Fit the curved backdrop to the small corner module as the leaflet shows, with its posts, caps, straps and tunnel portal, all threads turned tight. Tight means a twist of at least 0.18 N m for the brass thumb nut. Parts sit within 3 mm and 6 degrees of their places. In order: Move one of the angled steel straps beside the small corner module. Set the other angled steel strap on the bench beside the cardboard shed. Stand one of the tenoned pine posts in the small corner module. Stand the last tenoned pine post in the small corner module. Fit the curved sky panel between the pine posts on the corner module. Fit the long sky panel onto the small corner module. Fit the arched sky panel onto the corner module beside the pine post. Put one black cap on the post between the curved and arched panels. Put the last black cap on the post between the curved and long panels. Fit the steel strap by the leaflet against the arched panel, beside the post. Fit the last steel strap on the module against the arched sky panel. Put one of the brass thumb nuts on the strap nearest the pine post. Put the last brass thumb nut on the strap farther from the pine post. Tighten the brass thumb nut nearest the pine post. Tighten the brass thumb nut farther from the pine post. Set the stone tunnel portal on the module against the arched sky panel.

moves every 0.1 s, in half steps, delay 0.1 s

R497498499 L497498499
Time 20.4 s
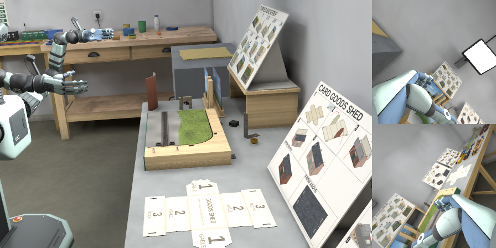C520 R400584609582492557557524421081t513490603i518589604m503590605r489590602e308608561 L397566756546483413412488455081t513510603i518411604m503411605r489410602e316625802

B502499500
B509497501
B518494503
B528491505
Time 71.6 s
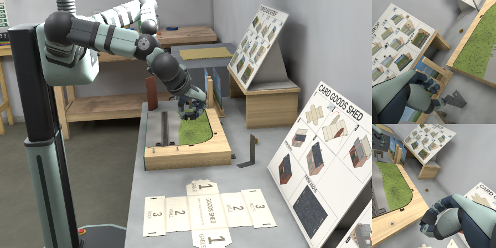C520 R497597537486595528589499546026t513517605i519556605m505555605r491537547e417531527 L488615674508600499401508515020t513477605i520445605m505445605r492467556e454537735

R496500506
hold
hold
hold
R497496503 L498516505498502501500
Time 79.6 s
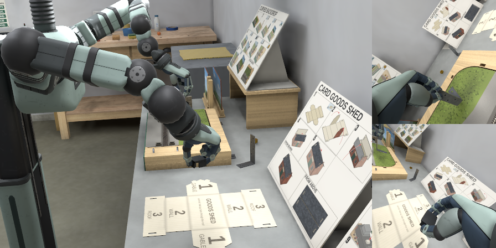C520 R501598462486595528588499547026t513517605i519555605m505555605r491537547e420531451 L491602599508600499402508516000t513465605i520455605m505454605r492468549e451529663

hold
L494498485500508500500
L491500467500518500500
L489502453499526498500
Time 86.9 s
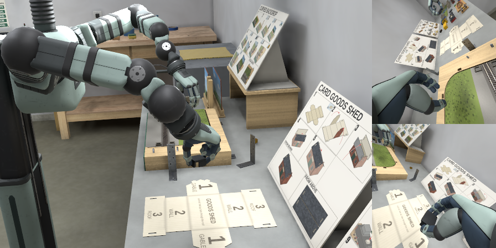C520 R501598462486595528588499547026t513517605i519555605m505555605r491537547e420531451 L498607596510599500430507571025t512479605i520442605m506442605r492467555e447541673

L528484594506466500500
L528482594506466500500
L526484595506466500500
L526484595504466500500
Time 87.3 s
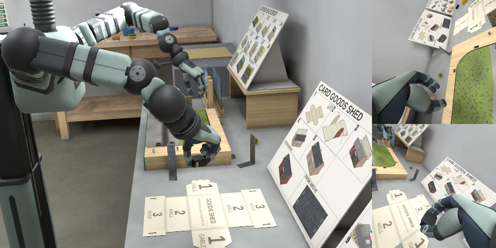C520 R501597462486595528588499547026t513517605i519555605m505555605r491537547e421531451 L504603617509599507414504551025t512479605i520442605m506442605r492467555e440538680

L528484594504464500500
L529484596504464500500e484500513
L529484596504466500500e487500510
L527484597505464502500e492498506
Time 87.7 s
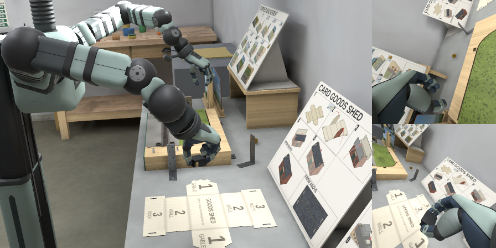C520 R501597462486595528588499547026t513517605i519555605m505555605r491537547e421531451 L510600638506599512404502526025t512479605i520442605m506442605r492467555e435538683

L527484597505464502500
L526486591505466502500
L524488585505470502500
L519502561504478500500
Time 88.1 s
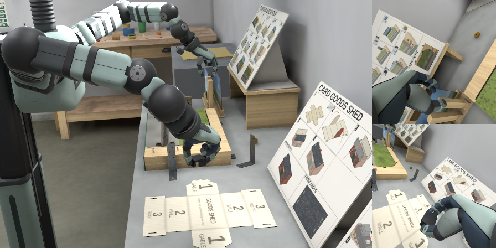C520 R501597462486595528588499547026t513517605i519555605m505555605r491537547e421531451 L516597658500599517400500501025t512479605i520442605m506442605r492467555e435537683

L509518537502486499500
L502516516
hold
L498500501
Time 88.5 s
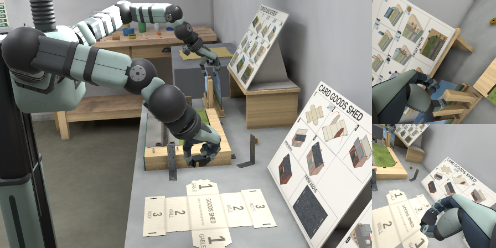C520 R501597462486595528588499547026t513517605i519555605m505555605r491537547e420531451 L518600663499598517400500494025t512479605i520442605m506442605r492467555e435538683

hold
L498502501
L497518499502498499500
L497534499
L497538499
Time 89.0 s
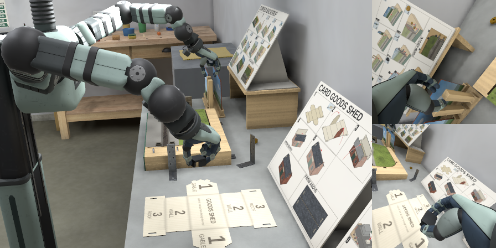C520 R501597462486595528588499547026t513517605i519555605m505555605r491537547e421531451 L518603663499598518400500494025t512479605i520442605m506442605r492467555e436539683

L498532501
L496520502
hold
hold
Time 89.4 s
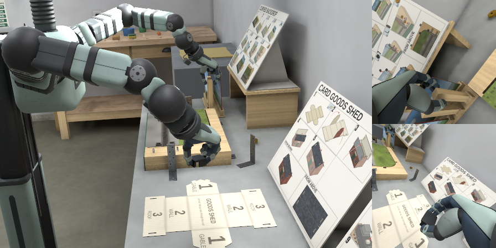C520 R501597462486595528588499547026t513517605i519555605m505555605r491537547e420531451 L518609663499598518400500493025t512479605i520442605m506442605r492467555e436541683

Lt500496500i500502500m500501500
Lt500493500i500505500m500505500
Lt500493500i500505500
Lt500493500i500505500m500505500
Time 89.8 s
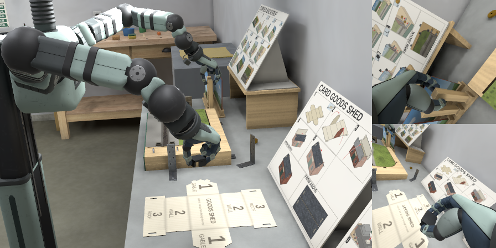C520 R501597462486595528588499547026t513517605i519555605m505555605r491537547e420531451 L518609663499598518400500494018t512475605i520445605m506444605r492467555e436541683

Lt500494500i500505500m500505500
Lt500499499i500502500m500503500
Lt501494498i500502499m499502499
Lt501489496i499504498m499503498r500500498
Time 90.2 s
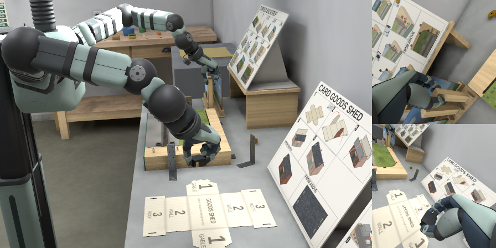C520 R501597462486595528588499547026t513517605i519555605m505555605r491537547e420531451 L518609663499598518400500493013t512474605i520448606m506447606r492467555e436541683

Lt502486495i499505498m499504498
Lt501487496r500500497
Li499506498m500505498
Lr500500498
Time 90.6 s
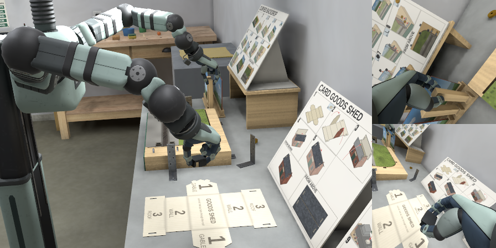C520 R501597462486595528588499547026t513517605i519555605m505555605r491537547e420531451 L518609663499598518400500494012t513471604i520447605m505447605r492466553e436541683

Lr500500498
Lr500501499
Lr500501499
Lr500501499
hold
Lr500501499
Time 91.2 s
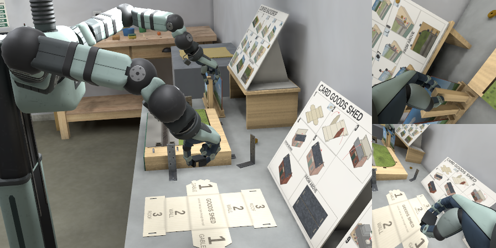C520 R501597462486595528588499547026t513517605i519555605m505555605r491537547e420531451 L518609663499598518400500493011t512471604i520447605m505447605r492468550e436541683

Lr500501499
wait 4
L498478501
L498458501
L497454499e500488496
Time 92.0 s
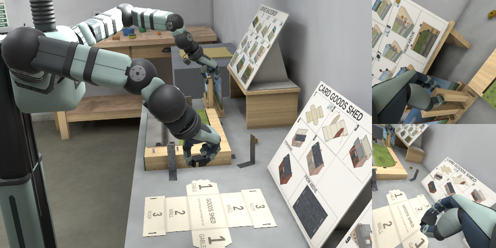C520 R501597462486595528588499547026t513517605i519555605m505555605r491537547e420531451 L518606663499598518400500494011t512471604i520447605m505447605r492468549e436539683

L496464502
L497476503
L498484501
L498492501
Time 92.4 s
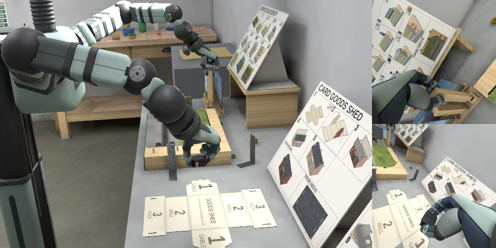C520 R501597462486595528588499547026t513517605i519555605m505555605r491537547e420532452 L518599663499598518400500494011t512471604i520447605m505447605r492468549e435537683

L498494501
hold
hold
hold
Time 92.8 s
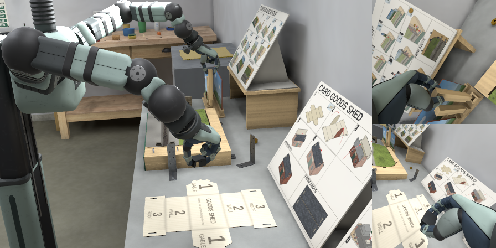C520 R501597462486595528588499547026t513517605i519555605m505555605r491537547e420532452 L518598663499598518400500494011t512471604i520447605m505447605r492468549e435537683

L496474502500504500500
L497452497500512500500
L491456478502522499500
L484470457502530499500
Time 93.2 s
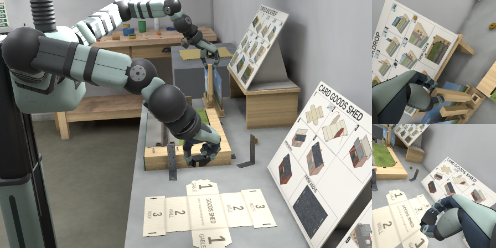C520 R501597462486595528588499547026t513517605i519555605m505555605r491537547e420532452 L518591661501598519400500503011t512471604i520447605m505447605r492468549e434534683

L480484437500534500500
L480498424500536500500
L480504420500536500500e511506495
L477504419500536500500
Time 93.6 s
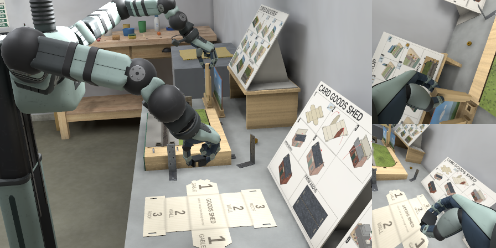C520 R501597462486595528588499547026t513517605i519555605m505555605r491537547e421531452 L514589644506598518404501529011t512471604i520447605m505447605r492468549e434534682

L477504419500536500500
L477502419500536500500
L478502420498536501500
L477504419498536501500
